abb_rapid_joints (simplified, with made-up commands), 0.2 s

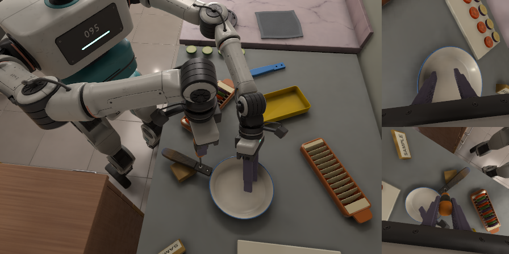R joints 106 0 -93 44 -76 100 -11, 568 -28 211, -1 0 -100, -83 56 1, 28. L joints 85 13 -99 48 -79 44 -134, 716 39 34, 42 -40 -81, 15 -85 50, 48. Torso joints 387. Base. Camera 758 -242 798, -36 35 -86, 75 66 -4
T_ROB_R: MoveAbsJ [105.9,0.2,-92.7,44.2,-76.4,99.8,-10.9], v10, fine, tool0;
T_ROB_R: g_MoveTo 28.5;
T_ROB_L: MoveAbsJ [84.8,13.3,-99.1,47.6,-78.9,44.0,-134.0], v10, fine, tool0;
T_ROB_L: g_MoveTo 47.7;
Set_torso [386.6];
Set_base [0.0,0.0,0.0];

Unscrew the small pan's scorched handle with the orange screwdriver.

T_ROB_R: MoveAbsJ [105.2,0.0,-91.5,43.7,-77.9,100.1,-38.6], v30, fine, tool0;
T_ROB_R: g_MoveTo 0.0;
T_ROB_L: MoveAbsJ [83.8,12.8,-98.9,46.4,-78.3,44.3,-135.1], v40, fine, tool0;
T_ROB_L: g_MoveTo 48.3;
Set_base [-0.2,-0.1,0.0];
